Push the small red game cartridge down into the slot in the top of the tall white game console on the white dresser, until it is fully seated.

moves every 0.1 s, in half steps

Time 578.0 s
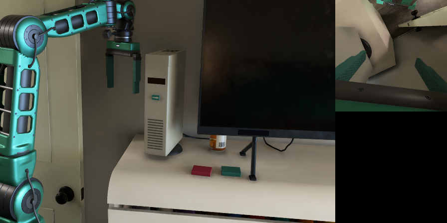C514 R460567594500600500425500566128e399514509

R497498497500500500460
R495498489500502500460
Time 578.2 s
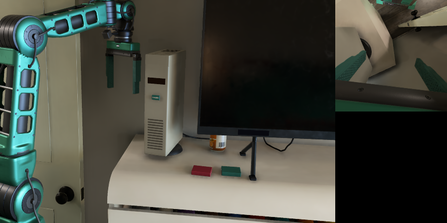C514 R460567594499600500425499566128e399514509

R493498475502504499460
R491496453504510499500
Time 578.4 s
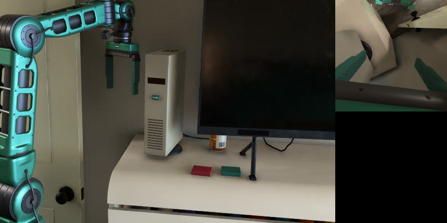C514 R459567590499600501427499568112e397513507

R489496432504514499460
R492500415505518496477
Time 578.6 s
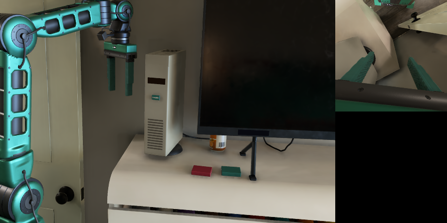C514 R459568582500600503431498572076e394513501

R498506401507522494500
R505512396507524494500
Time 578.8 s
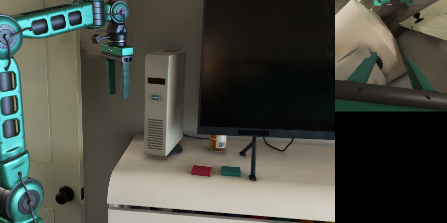C514 R459569571503600506438497578073e388513492

R512520397505524494500
R521526398505526494500e466506476
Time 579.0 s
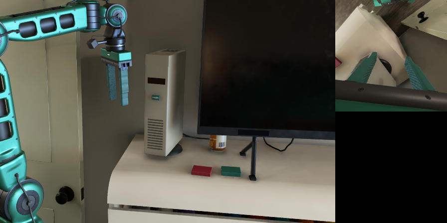C514 R461572560505600508446496584073e382514484

R526530403504528493500e468504489
R534532407504528491500
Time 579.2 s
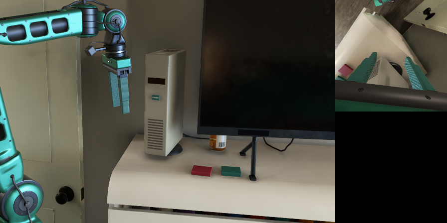C514 R465575550509599509455496589073e376516480

R542534409502528491500
R552534412501530489500
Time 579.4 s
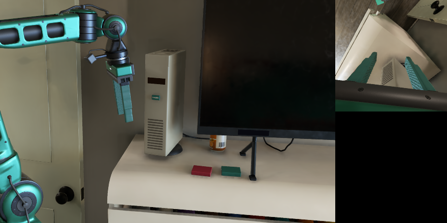C514 R470579540513599509465496593073e372517478

R560534414501532487500
R568532420501532487500
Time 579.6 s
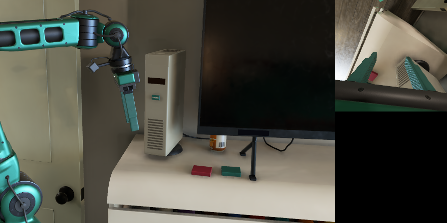C514 R477583531519598508476497597073e369517479

R577530428499532488500
R588526437496532487500
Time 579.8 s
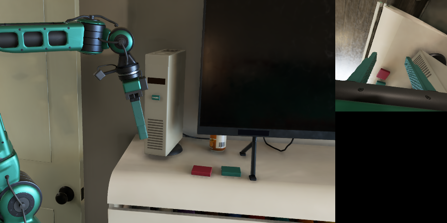C514 R486587523524597505488498599073e371516481

R595524448496530487500
R600522463496528487500
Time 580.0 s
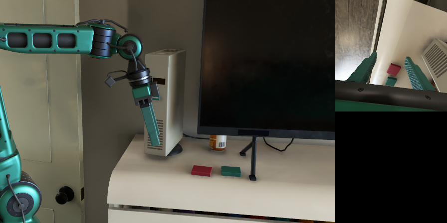C514 R497589518528596501499499600073e375515485

R605522474496526487500
R597520489497522488500
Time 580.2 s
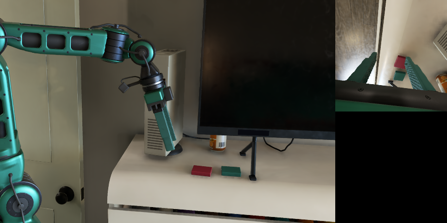C514 R508592516532595497509500600073e383514490

R589518499499518488500
R573516506499514490500
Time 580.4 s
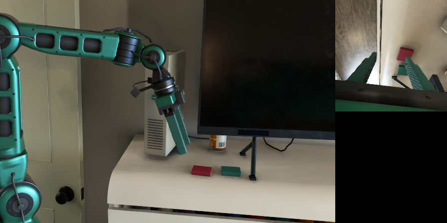C514 R517594516535594494515500599073e390513495

R548510507498510494500
R524504505499506496500
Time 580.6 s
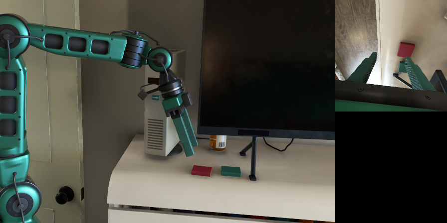C514 R522596517536593493518501598073e395513498

R509500502
hold
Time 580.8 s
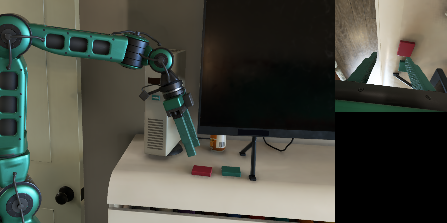C514 R523596517537593492519501598073e396513498

hold
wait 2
R498496499
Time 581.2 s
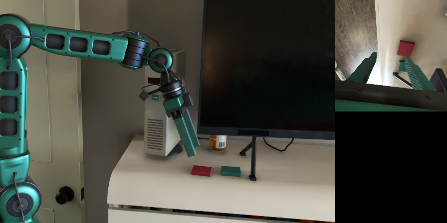C514 R522596518537593492519501598073e396513498

R497494497
R497496497
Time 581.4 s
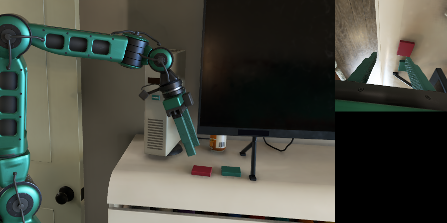C514 R522595517537593492519501598073e396513498

hold
hold
R498500501
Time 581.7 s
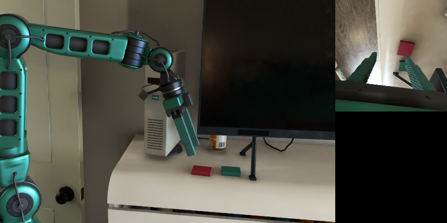C514 R522595517537593492519500598073e396513498

R500512508
R504526520
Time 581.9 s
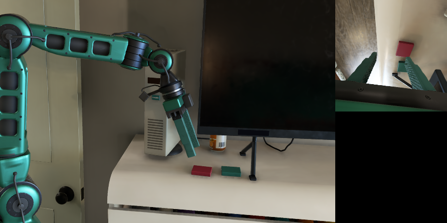C514 R523597519537593492519500598073e396513498

R508544533
R510556543502502499500
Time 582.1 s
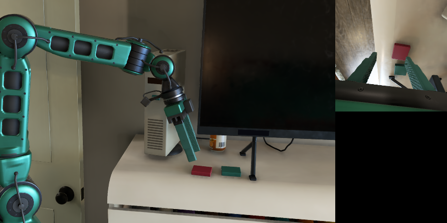C514 R524603523537593492519500598073e398513500

R509548539
R503532526
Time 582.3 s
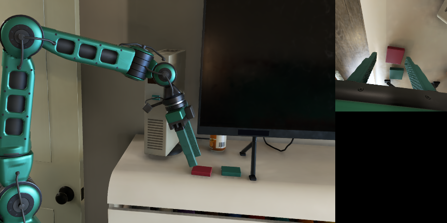C514 R525608527537593493520500598073e401513502

R501516512
R501504502
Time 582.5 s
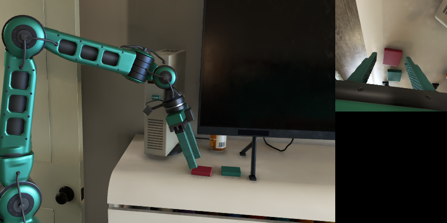C514 R525609528537593493520500598073e403514503

hold
hold
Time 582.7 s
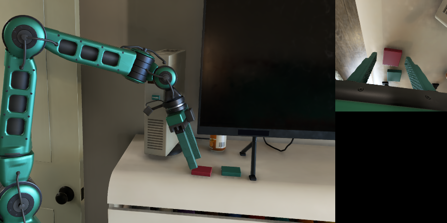C514 R525610529537593493520500598073e403514503

R499506498
R502516499500502500500
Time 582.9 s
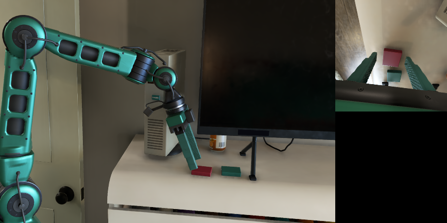C514 R525611529537593493520500598073e403514503

R504522501
R506524500
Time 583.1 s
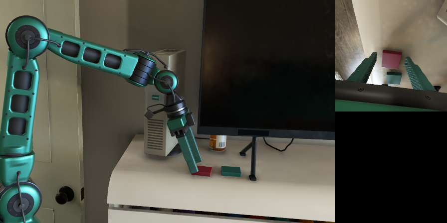C514 R526614529537593492521500598073e404514504

R504520499
R501512498
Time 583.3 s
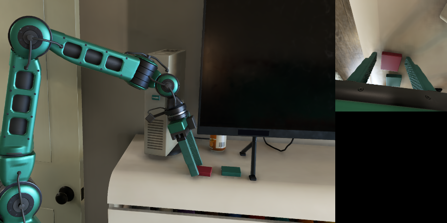C514 R526616529537593492521500598073e406514505

hold
R499500498
hold
